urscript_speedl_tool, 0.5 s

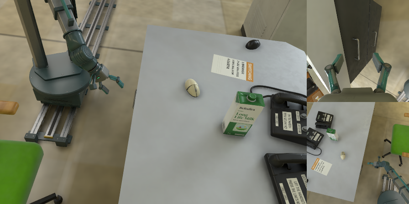R -99 917 858, 60 80 -5, -79 61 6, 80. Base. Camera 1211, 7 76 65, 100 -10 0

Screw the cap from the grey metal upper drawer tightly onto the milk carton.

halt
